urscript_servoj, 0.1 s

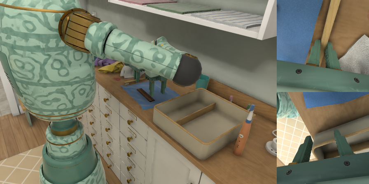R joints 72 54 -84 122 -142 105 -46, 377 -221 121, 1 -1 -100, 99 -14 1, 48. L joints 52 17 -61 75 84 -110 81, 498 111 14, 0 0 -100, 3 100 0, 13. Torso joints 389. Base. Camera -200 -851 600, 52 70 -49, 81 -58 3
servoj([1.2564, 0.9357, -1.4718, 2.1309, -2.4743, 1.8275, -0.8087]) # right
rq_move(143) # right
servoj([0.9146, 0.2905, -1.0631, 1.3006, 1.4579, -1.9273, 1.4163]) # left
rq_move(226) # left
set_torso([0.389])
set_base([0.000, 0.000, 0.0000])

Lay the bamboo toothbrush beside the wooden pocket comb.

servoj([0.9156, 0.2900, -1.0632, 1.2999, 1.4601, -1.9293, 1.4173]) # left
rq_move(234) # left
